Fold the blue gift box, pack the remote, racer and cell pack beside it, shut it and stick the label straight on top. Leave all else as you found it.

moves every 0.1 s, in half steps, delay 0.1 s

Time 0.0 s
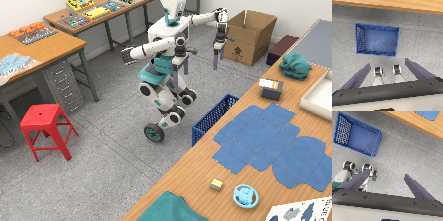C542 R510723562500600500454500411128e437676561 L576738625500600500454500411128e588681698

hold
R500496500 L500496500
R500484500e500484500 L500484500e500484500
R500470500e500470500 L500470500e500468500
R500458500e500458500 L500458500e500460500
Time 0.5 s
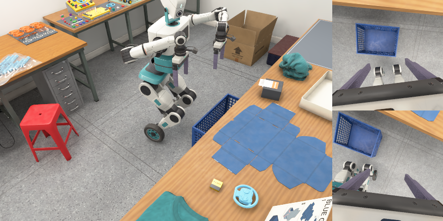C542 R510720561500600500454500411128e437675561 L576735625500600500454500411128e588679698

R500450500e501452502 L500450500e498456499
R500452500e501454502 L500452500e498456499
R500460500e500460500 L500460500e500460500
R500460500e500460500 L500460500e500460500
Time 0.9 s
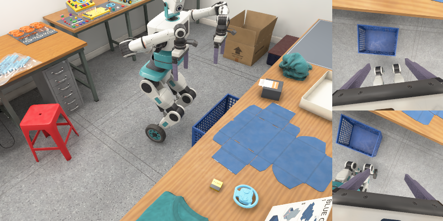C542 R510710562500600500454500411128e438665562 L576725625500600500454500411128e588670698

R500460500e500460500 L500460500e500460500
R500460500e500460500 L500460500e500460500
R500462500e500462500 L500462500e500460500
R500462500e500462500 L500464500e500462500
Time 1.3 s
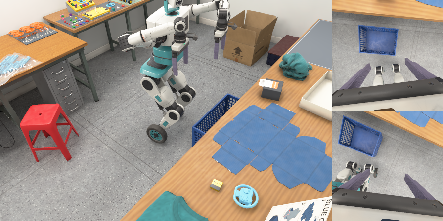C542 R510701561500600500454500411128e438656562 L576716625500600500454500411128e588661698

R500464500e499464498 L500464500e500464500
R500472500e499468496 L500472500e502466501
R500486500e499482496 L500486500e502478501
hold
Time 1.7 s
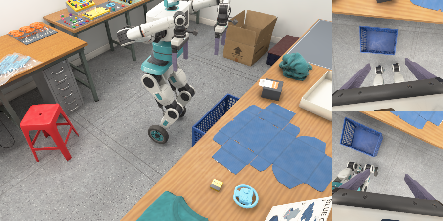C542 R510694562500600500454500411128e437648561 L576709625500600500454500411128e588653698

hold
hold
hold
L500498500
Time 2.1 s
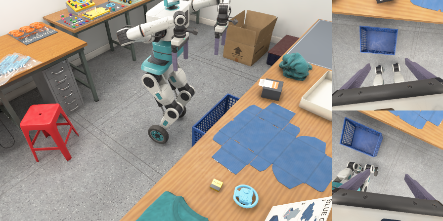C542 R510694562500600500454500411128e437648561 L576709625500600500454500411128e588652698

B500500498
B500500494
B500500488
B500500482
B500500476
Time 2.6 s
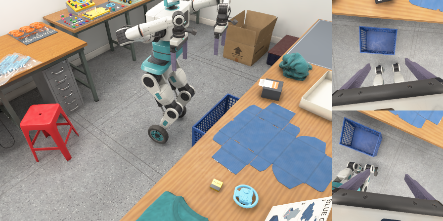C542 R508694561500600500453500412128e435648562 L576709624500600500453500412128e588652696

B500500471
R498500501 B500500466
L499500498 B500500461
B500500455
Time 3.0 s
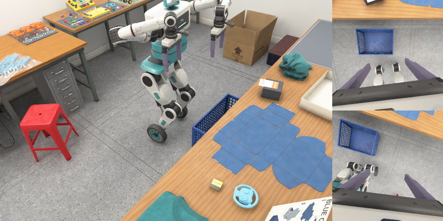C542 R496694560500600500445500417128e424648567 L569709616500600500445500417128e589652687

B500500450
L498500501 B500500446
B500500442
R498500501 B500500438
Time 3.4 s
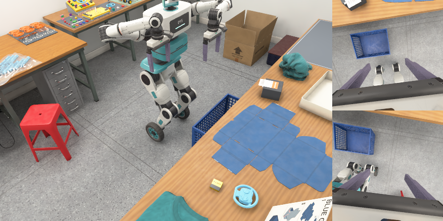C542 R477694559500600500433500426128e407648577 L558709604500600500433500426128e588652672

B500500434
B500500431
B500500427
B500500424
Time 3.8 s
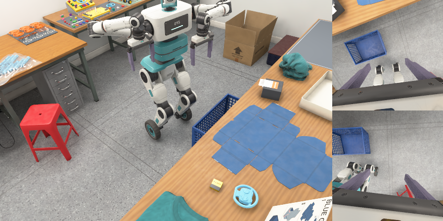C542 R455694563500600500421500438128e387648595 L542709592500600500421500439128e583652651

B500500422
B500500421
B500500419
B500500417
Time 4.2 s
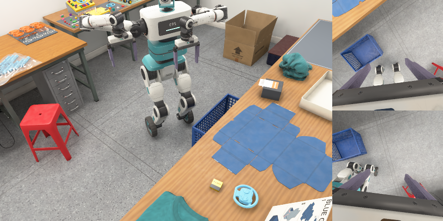C542 R424694575501600500408501461128e368648621 L516709580500600500408500462128e572652629

R498500501 L498500501 B500500416
B500500415
B500500415
B500500415
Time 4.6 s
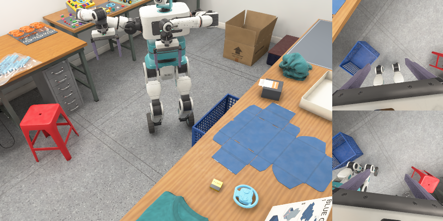C542 R397694594501600500401501486128e355649653 L487709576500600500401500486128e554652609

B500500416
B500500417
B500500419
B500500421
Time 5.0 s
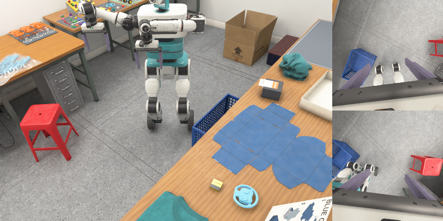C542 R377694620501600500401501512128e351649687 L459709579500600500401500512128e532652593

B500500423
B500500425
B500500427
B500500431
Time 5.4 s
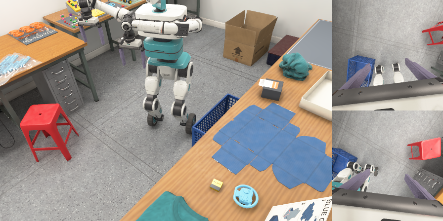C542 R364694647500600500406501535128e355649719 L434709588500600500407500535128e509652585

B500500435
B500500438
R499500498 B500500442
B500500447
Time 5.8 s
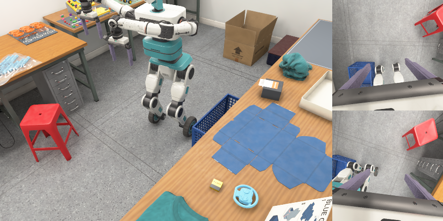C542 R359694672500600500416501554128e364649744 L416709600500600500416500554128e488652582

B500500452
L501500498 B500500456
B500500461
R502500499 B500500466
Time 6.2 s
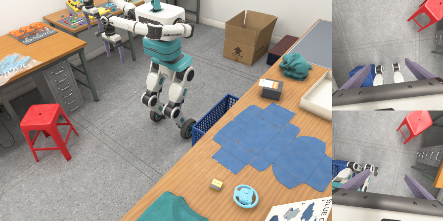C542 R358694692500600500425500566128e375648762 L404709612500600500425500566128e472652583

B500500472
R499500498 B500500477
B500500483
R499500498 B500500489
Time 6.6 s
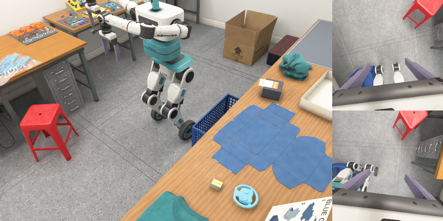C542 R359694703500600500431500572128e382648771 L397709619500600500431500572128e463652584

B500500495
L501500498 B502500501
B507500508
L499500498 B514500516
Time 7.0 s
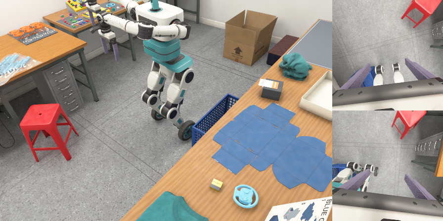C542 R359694705500600500432500574128e384648773 L396709621500600500433500574128e461652584

B521500525
R499500496 B528501533
B534502540
B540502547
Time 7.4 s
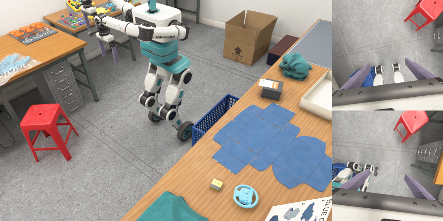C542 R352694690500600500427500569128e371648759 L395709609500600500427500569128e462652577

B545502553
L499500498 B550502559
R499500498 L501500498 B555503565
B559504570
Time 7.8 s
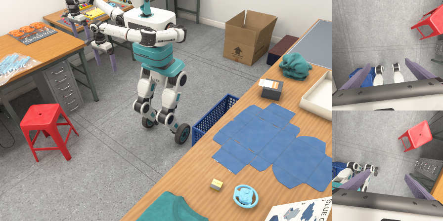C542 R340694654500600500417500556128e348647726 L395709581500600500417500556128e466652560

B562505574
R501500498 B564505577
B566505579
B568505581
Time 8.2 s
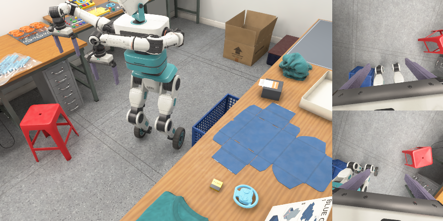C542 R333694609500600500408500539128e325647674 L401709548500600500408500539128e477652539

B569505582
B568505582
B567505581
L502500501 B566505579
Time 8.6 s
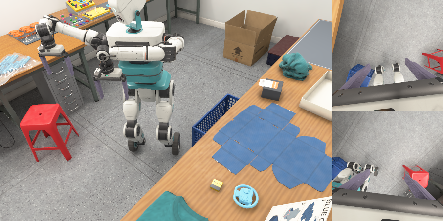C542 R339694543500600500401500512128e313647611 L421709504500600500401500512128e495652519

B565505576
B562504573
B558504569
B554503564
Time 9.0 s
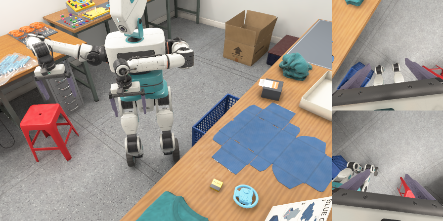C542 R358694491500600501401500488128e317647551 L448709472500600500401500488128e515652504

B549503559
B544502553
B538502546
R499498502 L498498501 B533501539
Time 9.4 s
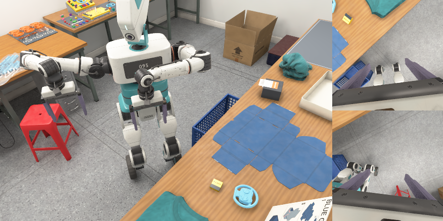C542 R381694455500600501405500470128e329647506 L473709453500600500404500470128e533652496

B526500531
R499500502 B520500523
R497500503 B513500515
L496500501 B506500508
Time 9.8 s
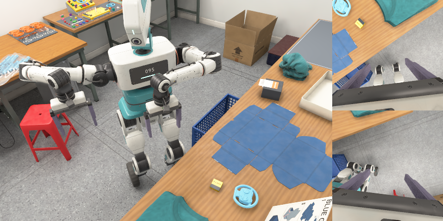C542 R395694437500600500408500461128e339647483 L487709444500600500408500461128e543652493

L496500501 B502500506
B502500512
R500500500 B505500523
L504500499 B508500535
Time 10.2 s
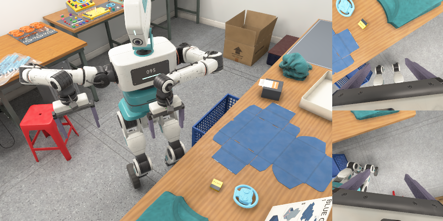C542 R399694434500600500409500458128e342647478 L490709443500600500409500458128e545652494

L504500499 B511501546
R502500499 B513501555
R504500499 B514501562
L502502501 B515501568
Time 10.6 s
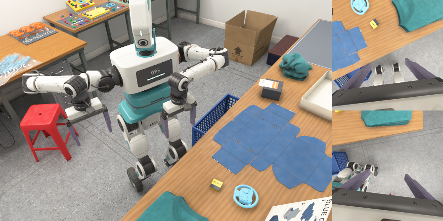C542 R414694426500600500414500448128e354647460 L504709445500600500414500449128e554652503

B516501573
B516501576
B517501577
B517501577
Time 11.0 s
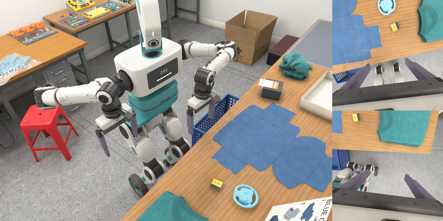C542 R449694412500600500429500429128e380647434 L531709453500600500429500429128e565652519

B516501574
B515501570
B514501564
B512501557
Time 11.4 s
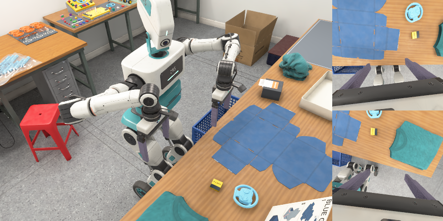C542 R483694408500600500447500415128e411647414 L555709466500600500447500415128e572652539

B511501549
B509500539
L499498498 B506500528
R498500499 B503500517
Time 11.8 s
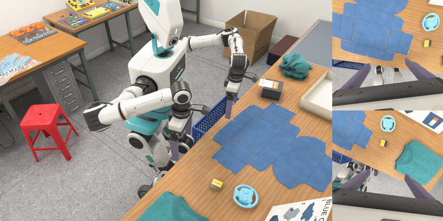C542 R505694410500600500460500408128e435647404 L567709477500600500460500409128e575652553

R496500499 L497498497
L498500499
hold
hold
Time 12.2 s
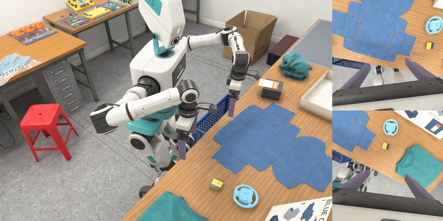C542 R511694411500600500464500407128e439648403 L571709481500600500464500407128e574652555

hold
hold
L502500499
L507502496497502497500
